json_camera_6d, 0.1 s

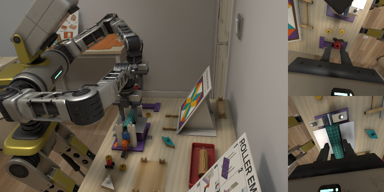R -59 90 992, 8 87 49, 98 2 -21, 45. L -29 -41 1115, 8 87 49, -98 -2 21, 29. Base. Camera 1456, -8 -87 -49
{"right": {"position": [-0.059, 0.090, 0.992], "rotation": [0.193, -0.497, 0.846, 0.978, 0.023, -0.209], "gripper": 0.045}, "left": {"position": [-0.029, -0.041, 1.115], "rotation": [-0.194, 0.496, -0.846, -0.978, -0.024, 0.209], "gripper": 0.029}, "base": [0.000, 0.000, 0.000]}

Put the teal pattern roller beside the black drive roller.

{"right": {"position": [-0.061, 0.062, 0.976], "rotation": [0.193, -0.496, 0.846, 0.978, 0.024, -0.209], "gripper": 0.045}, "left": {"position": [-0.030, -0.041, 1.115], "rotation": [-0.193, 0.496, -0.847, -0.978, -0.023, 0.209], "gripper": 0.001}, "base": [0.000, 0.000, 0.000]}
